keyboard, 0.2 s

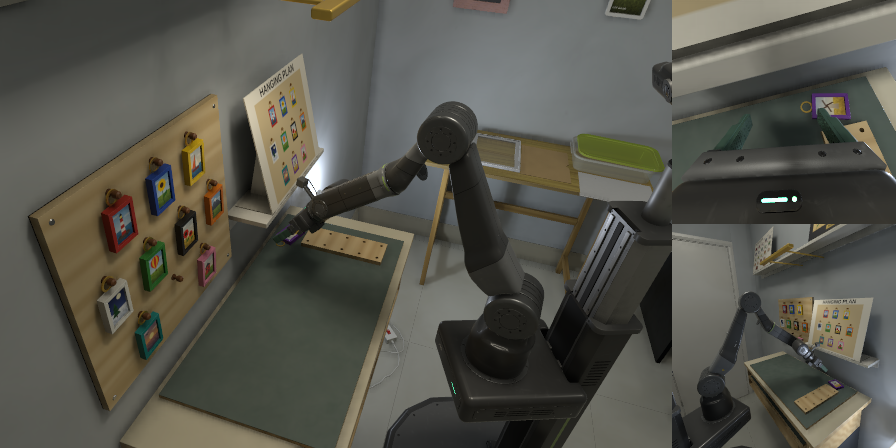R -90 837 1107, -63 73 27, 45 5 89, 95. Base. Camera 953, 3 59 81, 100 -6 0

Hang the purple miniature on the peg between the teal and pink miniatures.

> d12 f20 w42 k2 e3 l6
